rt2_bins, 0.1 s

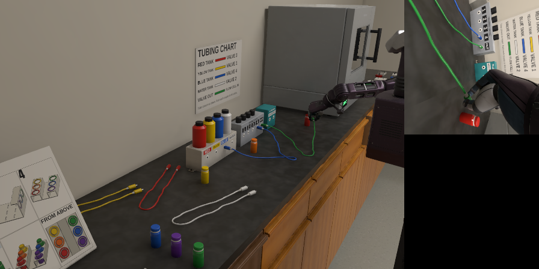R 507 -309 74, 31 -43 -84, 79 62 -3, 2, tips 13 29 104, 13 50 106, 5 37 55, -9 35 49, -18 34 44. Base. Camera -313 1359 653, 64 -68 -35, -73 -68 1

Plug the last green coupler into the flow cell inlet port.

0 128 127 128 128 128 128 255 128 128 128 128 128 128 128 128 128 128 128 128 128 128 128 131 112 138
